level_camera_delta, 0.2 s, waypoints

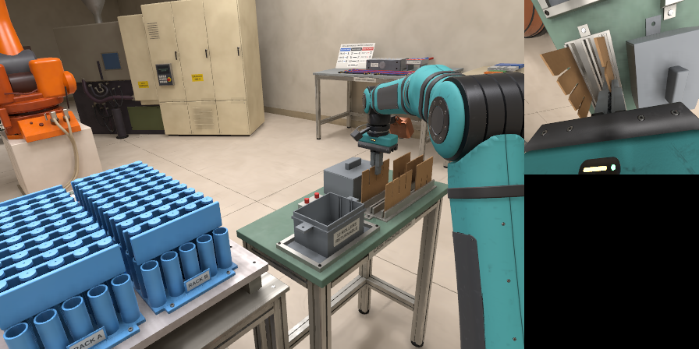R 328 448 1046, 0 100 0, -65 0 76, 2. Camera 536, -3 38 92, 100 8 0

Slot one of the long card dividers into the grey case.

R495443496500500500498
